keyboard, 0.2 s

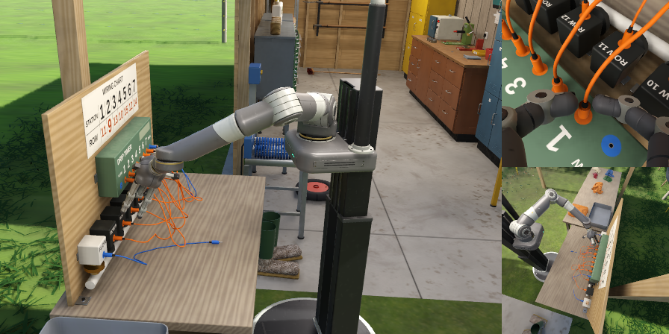R -395 742 1652, -55 57 61, -5 71 -71, 14, tips 0 -20 158, 30 123 158, 0 18 160, -30 120 161. Base. Camera 1005, 1 38 93, 100 -3 0

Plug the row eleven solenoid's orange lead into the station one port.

> x8 thumb 0 4 0 index 0 1 -1 middle 0 -5 0 ring 0 1 0
